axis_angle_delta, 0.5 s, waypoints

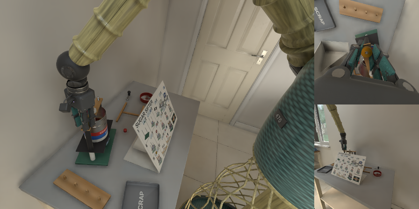R 808 54 267, 0 1 -100, 97 -26 0, 27. Base. Camera 488 408 720, 12 -78 -61, -96 -26 14

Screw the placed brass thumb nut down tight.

position: 0.0 0.0 0.0; rotation: 0.00 0.01 1.00 4.0; gripper: 4.2
base: 0.0 0.0 0.0
